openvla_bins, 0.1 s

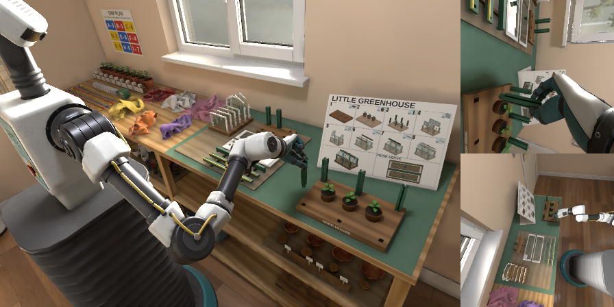R 240 27 948, 80 51 32, 4 -59 81, 13, tips 16 31 124, 24 60 125, 6 60 125, -10 43 56, -22 42 51. Base. Camera 1555, -13 -81 -58

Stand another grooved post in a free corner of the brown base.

132 130 124 128 131 130 0 127 128 128 128 128 128 128 128 128 128 128 128 128 128 128 128 128 128
